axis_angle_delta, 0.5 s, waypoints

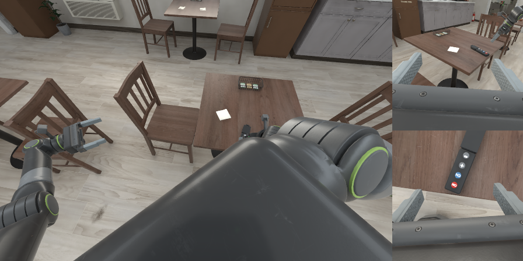R 241 -509 152, 38 -24 -89, -54 -84 0, 110. L 616 86 314, -14 -99 -7, -99 14 1, 110. Camera 111 -43 823, 44 -32 -84, -59 -81 0

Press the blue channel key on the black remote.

done
